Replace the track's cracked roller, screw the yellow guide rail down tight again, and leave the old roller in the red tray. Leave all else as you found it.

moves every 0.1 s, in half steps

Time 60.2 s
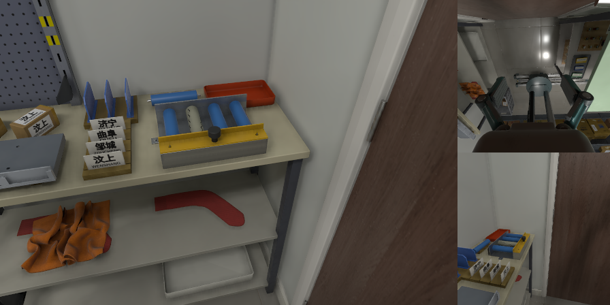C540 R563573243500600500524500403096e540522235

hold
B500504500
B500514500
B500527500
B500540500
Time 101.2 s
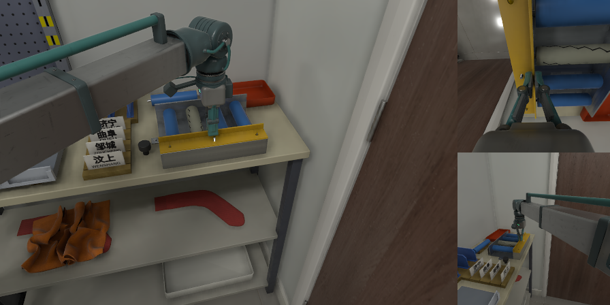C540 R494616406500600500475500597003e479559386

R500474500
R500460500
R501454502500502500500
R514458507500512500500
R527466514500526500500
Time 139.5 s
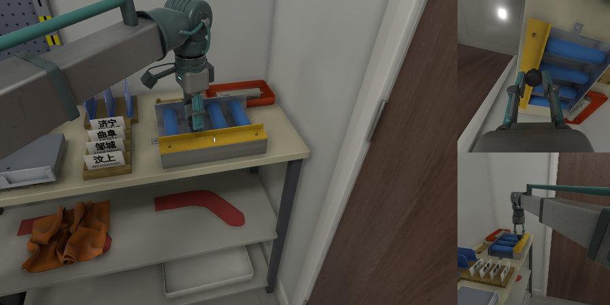C540 R487605401499600500448499585030e470550381

R587516492499480498500
R551526496500488497500
R520524499
hold
R500502500500500500500
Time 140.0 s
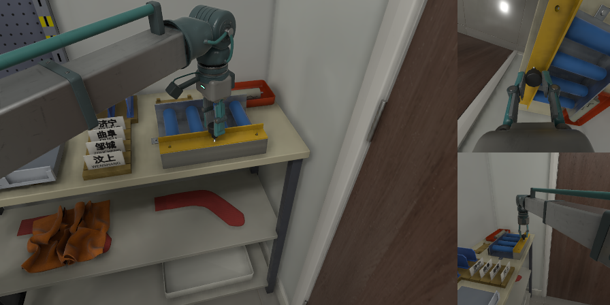C540 R496609400500600500442500581030e480553380

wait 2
R500500500
R500502500
R500506500
R498510501
R498512501
R500512500
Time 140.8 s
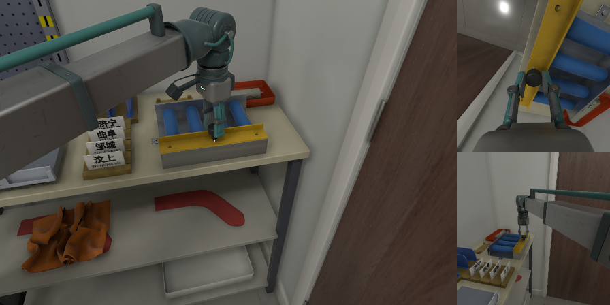C540 R495610400500600500442500581030e480554381

R500512500
hold
R500504500
hold
hold
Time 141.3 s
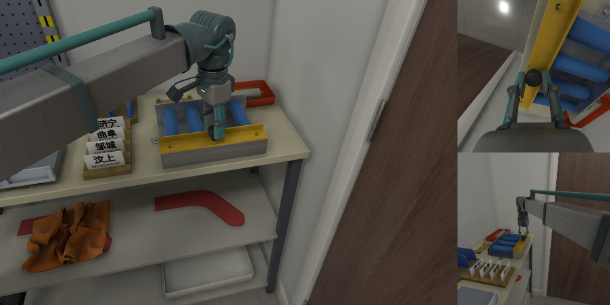C540 R495611400500600500442500581030e480555381

R500504500500544500500
R500504500500588500500
R500504500500622500500
R500504500500634500500
R500504500500636500500
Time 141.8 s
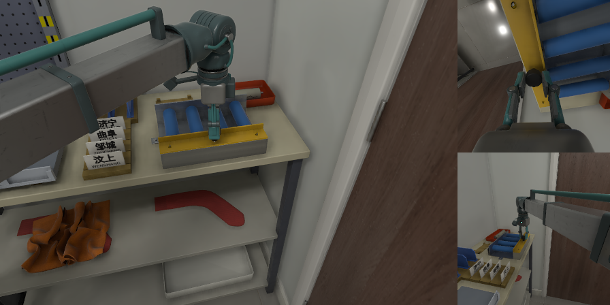C540 R495611400500600500507500600030e480555381

R500504500500638500500
R500504500500638500500
R500504500500638500500
R500504500500636500500
R500504500500636500500
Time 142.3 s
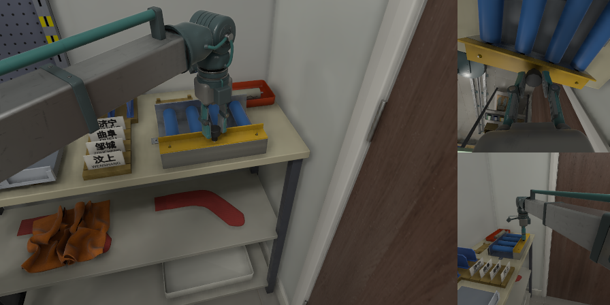C540 R495611400500600500583500556030e480555381

R500504500500638500500
R500504500500638500500
R500504500500638500500
R500504500500636500500
R500504500500636500500
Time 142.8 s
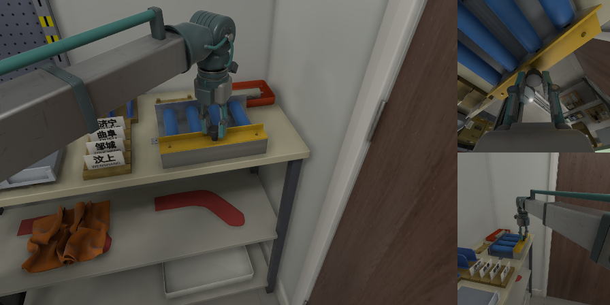C540 R495611400500600500588500452030e480555381

R500504500500638500500
R500504500500638500500
R500504500500638500500
R500504500500636500500
R500504500500636500500
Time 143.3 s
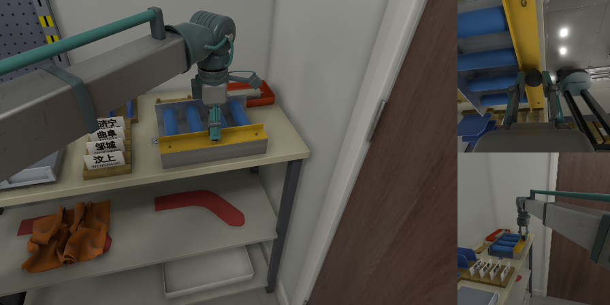C540 R495612400500600500506500400030e480556381

R500504500500638500500
R500502500500638500500
R500502500500638500500
R500502500500636500500
R500502500500636500500
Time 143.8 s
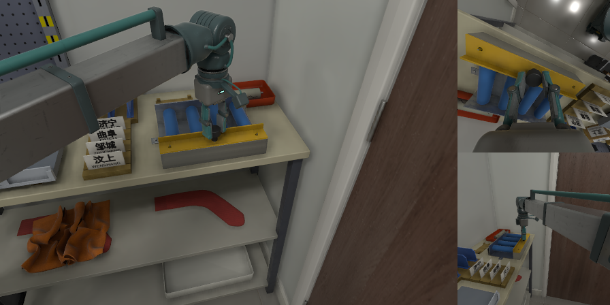C540 R495612400500600500419500442030e480556381

R500502500500636500500
R500502500500636500500
R500502500500630500500
R500502500500596500500
R500502500500556500510
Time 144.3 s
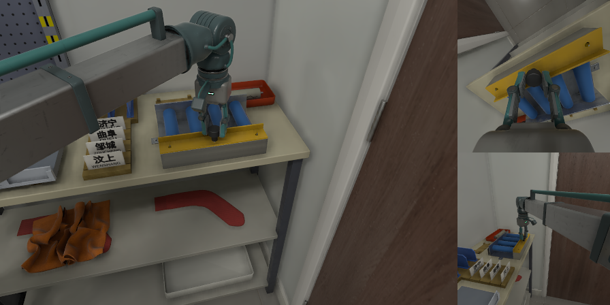C540 R495612400500600500403500526030e480556381

R500502500500522500508
hold
hold
hold
hold
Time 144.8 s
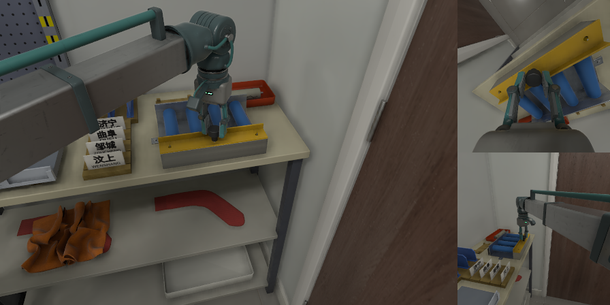C540 R495612400500600500405500532031e480556381

hold
R500500500500500500500
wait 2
R500500500500456500500
R500500500500410500500
R500500500500376500500
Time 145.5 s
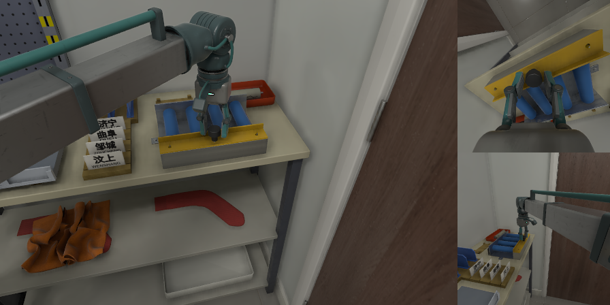C540 R495612400500600500401500511039e480556381

R500500500500368500500
R500500500500366500500
R500500500500364500500
R500500500500364500500
R500500500500364500500
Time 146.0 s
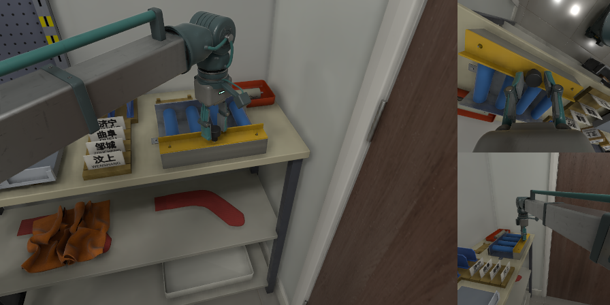C540 R495612400500600500436500423039e480556381

R500500500500364500500
R500500500500364500500
R500500500500364500500
R500500500500364500500
R500500500500364500500
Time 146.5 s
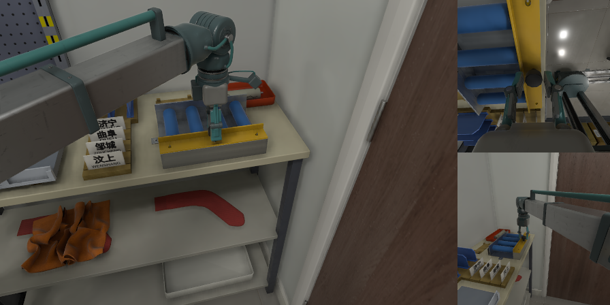C540 R495612400500600500531500405039e480556381

R500500500500364500500
R500500500500364500500
R500500500500364500500
R500498500500364500500
R500498500500366500500
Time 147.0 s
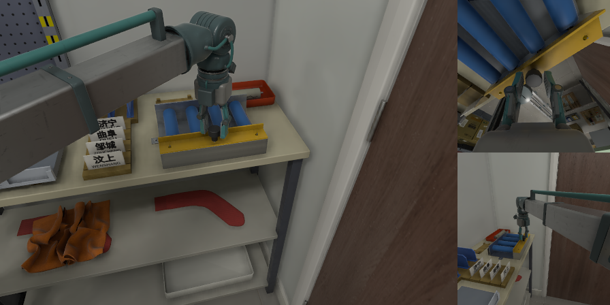C540 R495612400500600500597500475039e480556381

R500500500500366500500
R500500500500364500500
R500500500500364500500
R500500500500364500500
R500500500500364500500
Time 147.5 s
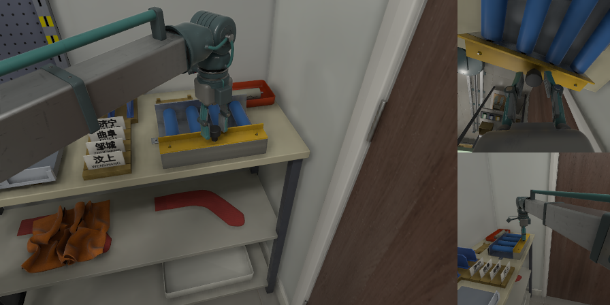C540 R495612400500600500573500568039e480556381

R500500500500364500500
R500500500500364500500
R500500500500364500500
R500500500500364500500
R500500500500372500486
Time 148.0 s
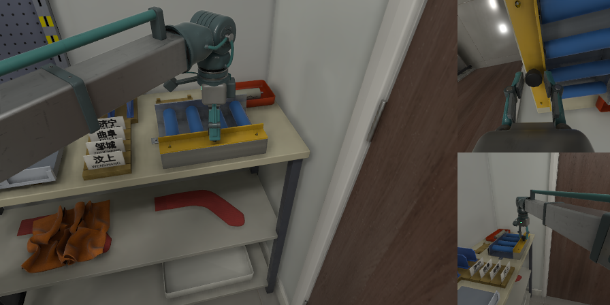C540 R495612400500600500491500600039e480556381

R500500500500406500500
R500500500500452500500
R500500500500522500500
R500500500500580500500
R500500500500618500500
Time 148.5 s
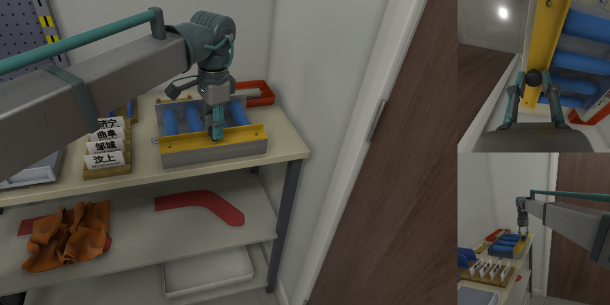C540 R495612400500600499461500592031e480556381

R500500500500632500492
R500500500500634500500
R500500500500634500500
R500500500500636500500
R500500500500636500500
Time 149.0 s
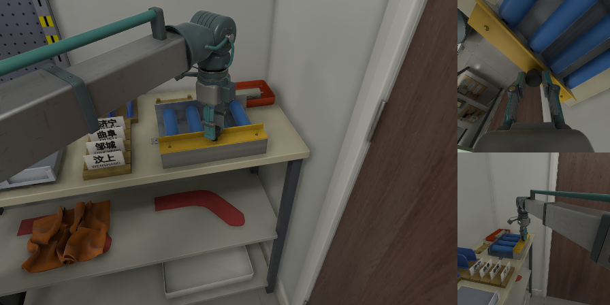C540 R495612400500600500554500584030e481556381

R500500500500636500500
R500500500500636500500
R500500500500636500500
R500500500500636500500
R500500500500636500500
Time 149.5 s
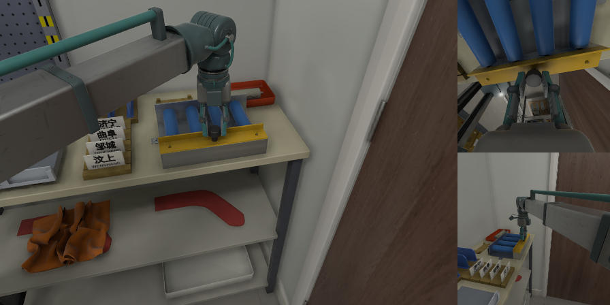C540 R495612400500600500600500499030e480556380

R500500500500636500500
R500500500498636501500
R500500500498636501500
R500500500498636501500
R500500500500636500500
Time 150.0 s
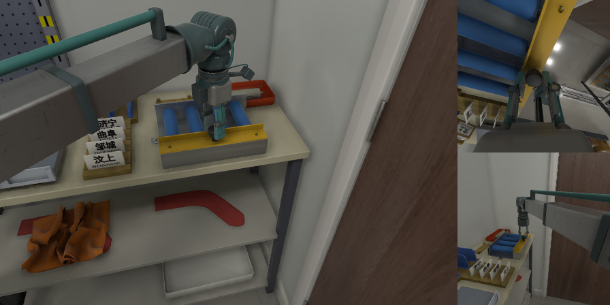C540 R495612400500600500553500415030e480556381

R500500500500636500500
R500500500500636500500
R500500500498636501500
R500500500498636501500
R500500500498636501500
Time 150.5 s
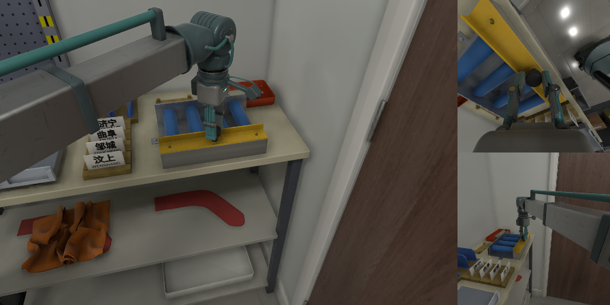C540 R495612400500600500457500410030e480556380

R500500500498636501500
R500500500498636501500
R500500500498636501500
R500500500498636501500
R500500500498628501500
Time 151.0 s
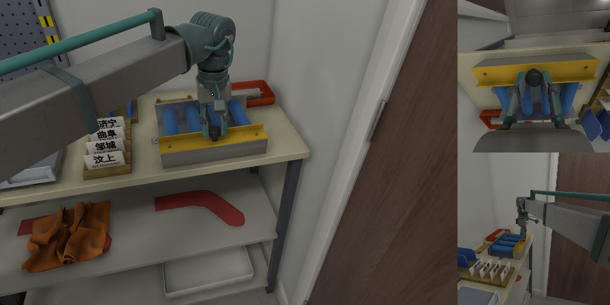C540 R495612400500600500401500488030e480556380

R500500500498594501500
R500500500498556501510
R500500500500524500507
hold
hold
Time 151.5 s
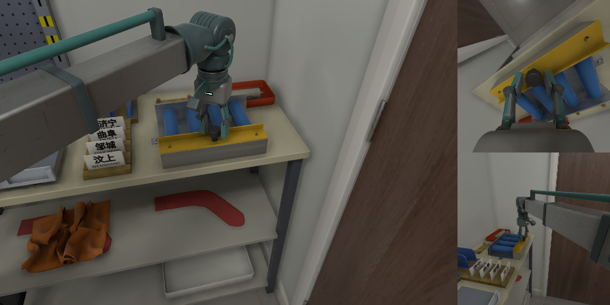C540 R495612400500600500405500531041e480556381

hold
hold
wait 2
R500500500500454500500
R500500500500410500500
R500500500500376500500
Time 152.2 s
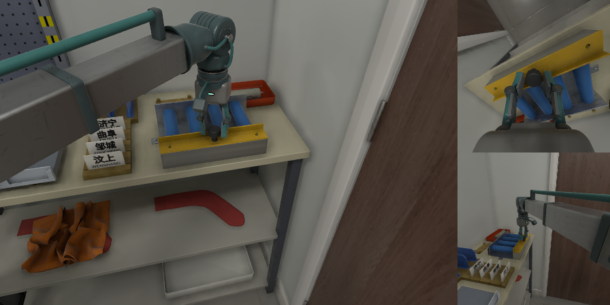C540 R495612400500600500401500510038e480556381

R500500500500368500500
R500500500500366500500
R500500500500364500500
R500500500500364500500
R500500500500364500500
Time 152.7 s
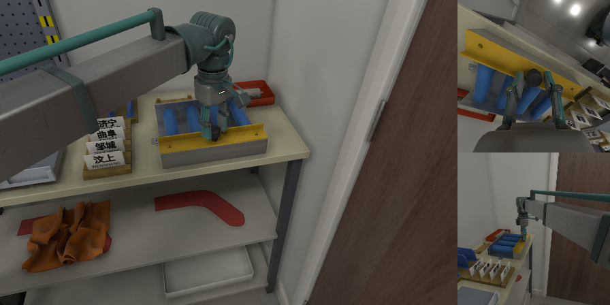C540 R495612400500600500437500423038e480556381

R500500500500364500500
R500500500500364500500
R500500500500364500500
R500500500500364500500
R500500500500364500500
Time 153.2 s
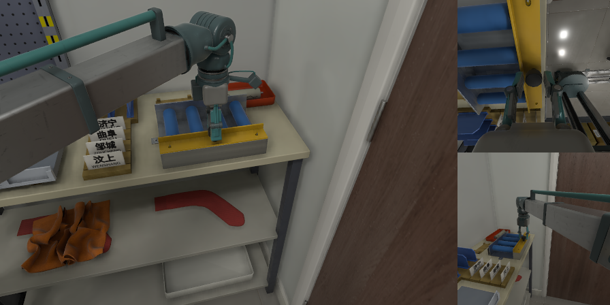C540 R495612400500600500531500405038e480556380

R500500500500366500500
R500500500500366500500
R500500500500364500500
R500500500500364500500
R500500500500364500500
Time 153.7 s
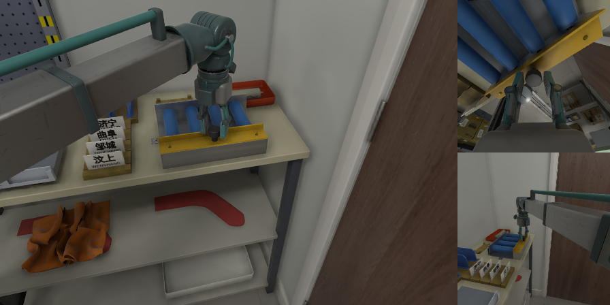C540 R495612400500600500597500475038e480556381

R500500500500364500500
R500500500500364500500
R500500500500364500500
R500500500500364500500
R500500500500364500500
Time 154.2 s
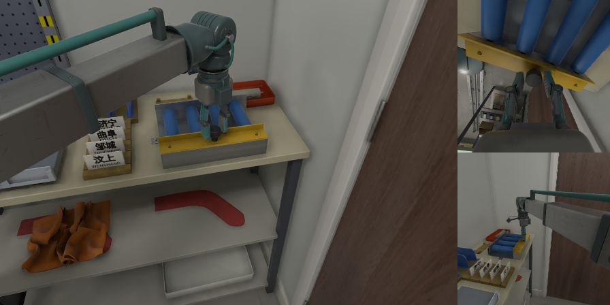C540 R495612400500600500573501568038e481556381

R500500500502364499500
R500500500502364499500
R500500500500364500500
R500500500500366500500
R500502500500372500487
